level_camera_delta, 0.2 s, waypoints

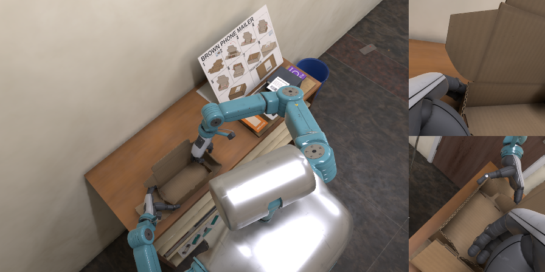R -65 1136 521, 15 98 13, -73 20 -65, 30, tips 15 23 124, 21 68 126, 4 69 125. L -215 1194 377, 66 57 49, 66 -13 -74, 96, tips 15 15 121, 21 -111 120, 5 -112 122. Base. Camera 1223, -5 88 47, 100 6 0

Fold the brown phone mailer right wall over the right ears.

R506502507488500513510t500494500i500507500m500506500 L501502500499501499500t499491502i500506502m499510502 B500500500
